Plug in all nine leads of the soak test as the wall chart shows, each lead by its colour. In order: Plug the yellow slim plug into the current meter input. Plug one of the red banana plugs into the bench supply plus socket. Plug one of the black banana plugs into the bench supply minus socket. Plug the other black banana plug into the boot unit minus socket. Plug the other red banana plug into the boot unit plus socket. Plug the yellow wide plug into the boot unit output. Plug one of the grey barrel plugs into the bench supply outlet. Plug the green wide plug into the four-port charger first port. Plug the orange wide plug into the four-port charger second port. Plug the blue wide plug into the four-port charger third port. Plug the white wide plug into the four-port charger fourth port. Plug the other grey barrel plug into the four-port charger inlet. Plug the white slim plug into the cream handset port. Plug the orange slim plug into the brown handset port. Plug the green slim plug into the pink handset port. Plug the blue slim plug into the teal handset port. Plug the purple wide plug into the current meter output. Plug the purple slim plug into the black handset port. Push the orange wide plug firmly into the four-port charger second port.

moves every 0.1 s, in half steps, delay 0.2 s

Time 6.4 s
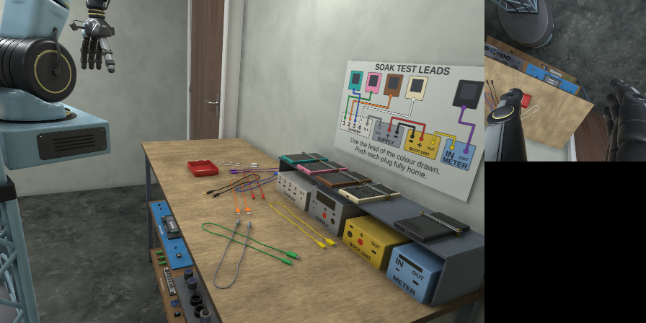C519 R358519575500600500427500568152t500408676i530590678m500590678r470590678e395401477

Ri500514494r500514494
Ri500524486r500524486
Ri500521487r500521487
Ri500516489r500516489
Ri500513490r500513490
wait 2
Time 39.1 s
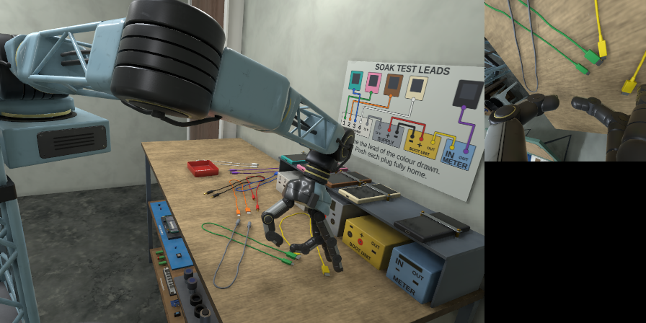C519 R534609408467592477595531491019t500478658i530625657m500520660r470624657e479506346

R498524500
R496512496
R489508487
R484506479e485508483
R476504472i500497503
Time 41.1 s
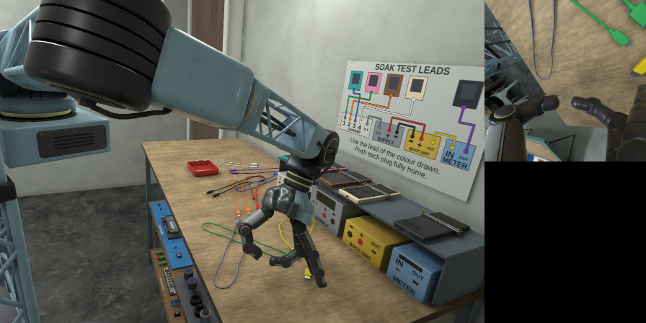C519 R520607393468592477595531491019t500478658i530625657m500520660r470624657e466502333

hold
R511500519
R523500540498498496500e530502527
R537500561497490490500e541502537
R542500572495482484500e546496546
R544498576494476477500e544492546
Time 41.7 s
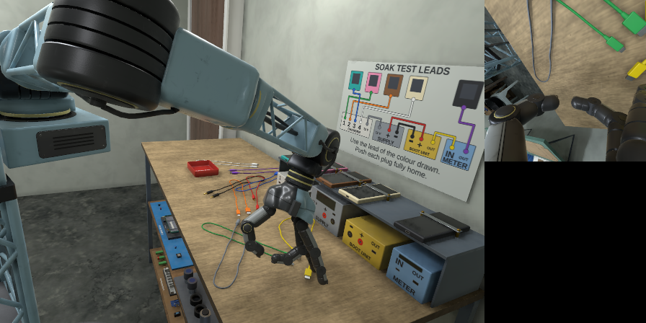C519 R523607397469592477595530491019t500478658i530625657m500520660r470624657e469502336

R542500574494474473500e539488543
R540500571496474472500e531488537
R540502570498476472500e529490536
R539506567498478476500e529496536
R537508561498480480500e529504536
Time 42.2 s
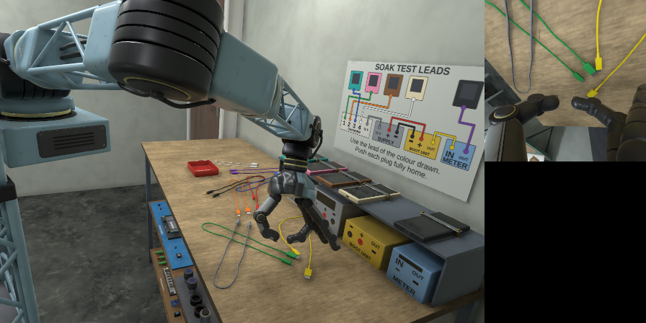C519 R535607417495595468599509512019t500478658i530624657m500520660r470624657e481500350

R530512553499486486500e524512528
R521512538501492490500
R512510521
hold
hold
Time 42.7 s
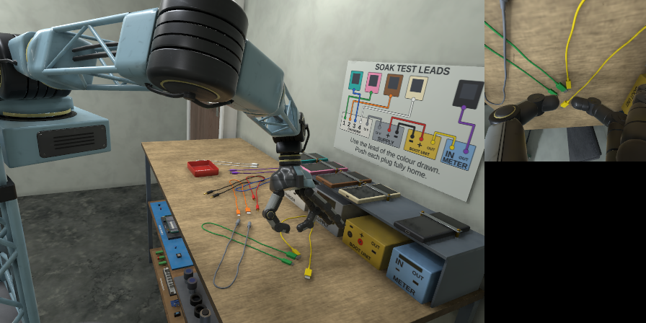C519 R543610430511594467597496524019t500478658i530624657m500520660r470624657e487501357

hold
hold
hold
hold
R502516494500500498500
R507534487
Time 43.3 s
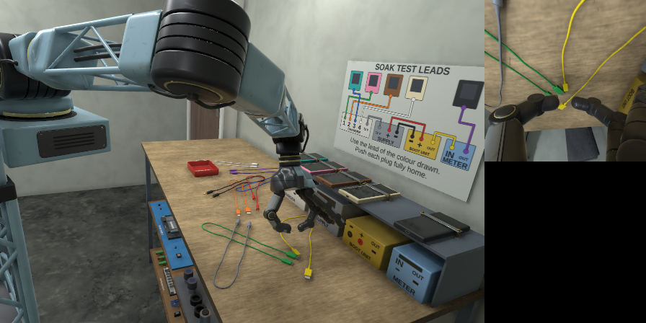C519 R544610431512594468597495524019t500478658i530624657m500520660r470624657e487502357

R507544485e500530496
R507542487e500532496
R503538492e498526494
R500534498
R500526500
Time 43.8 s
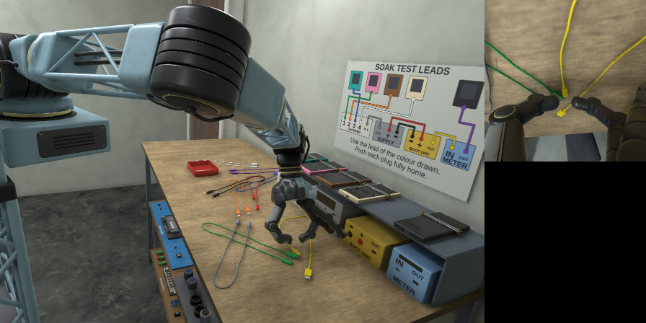C519 R546618428513594468597495524019t500478658i530624657m500520660r470624657e487507357

R500518500
R500514498
Rt500498503
R502510498t500497504
Rt500496505
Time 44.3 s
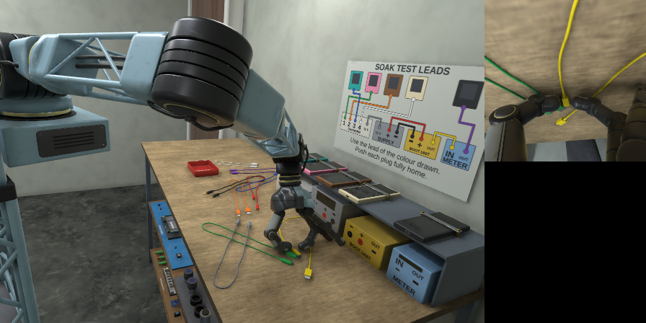C519 R545623428513594468597495524017t500480655i530624657m500520660r470624657e488509358

Rt500496506
R502510498502500498500
Rt500495507
hold
R502512496t500494507
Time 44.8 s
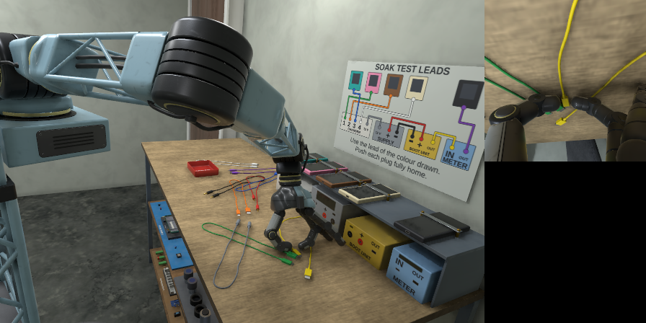C519 R545623428513594468597495524017t500480656i530624657m500520660r470624657e488509358

hold
Rt500493507
hold
Rt500493507
Rt500492507
hold
R500514496
R500510498503494490500t500491507
R500508502505490482500e482506474
R498510502505492484500
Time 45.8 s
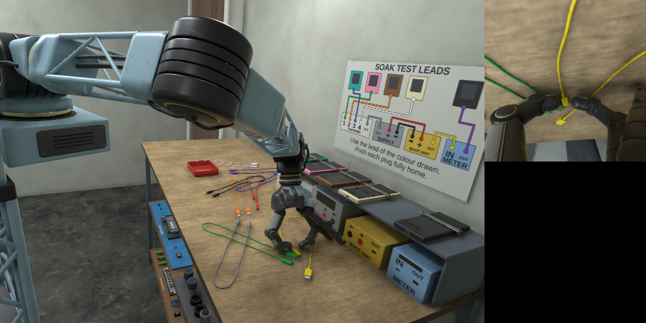C519 R546623429513594468597495524018t500479657i530624657m500520660r470624657e488508357

R498516500
hold
hold
Rt500495503
Rt500496503
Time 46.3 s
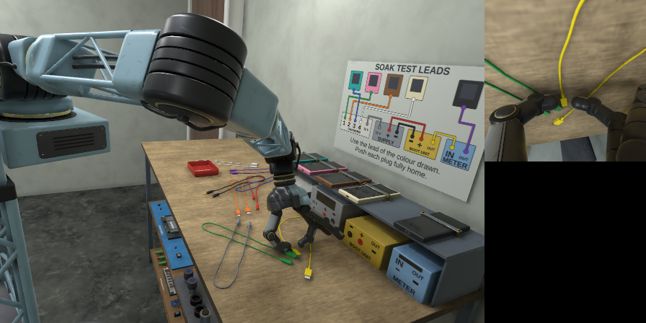C519 R546623429522593471595487528021t500476659i530624657m500520660r470624657e486509355

hold
Rt500496503
Rt500497503
Rt500497502
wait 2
R502506496t500502501m500496500
R502504494500498496500t500505500m500495500
R504502494m500495500
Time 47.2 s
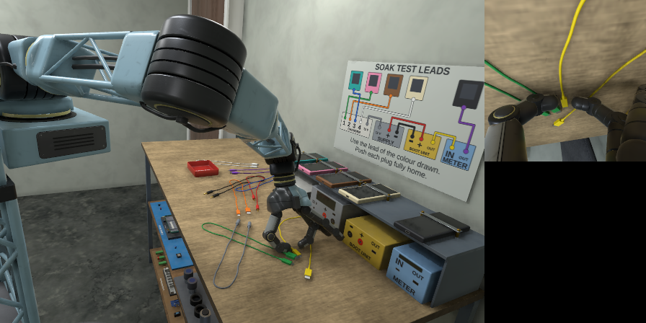C519 R546623429521593471595487528019t500477658i530624657m500520660r470624657e486509354

R502502496t500504500m500495500
Rt500504500m500495500
Rt500504500m500495500
R500502498500500500500t500504500m500495500
Rt500500499m500499499
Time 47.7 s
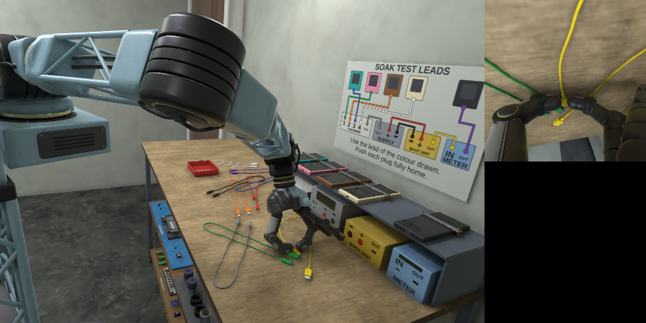C519 R546623429523593472595486529006t500482658i530624657m500512660r470624657e485509354

Rt500502498i500499501m500495497r500498502
Rt500504498i500496504m500492496r500496504
Rt500505497i500491507m500491495r500493506
R500500500i500491507r500492506
R500498504i500492506r500492506
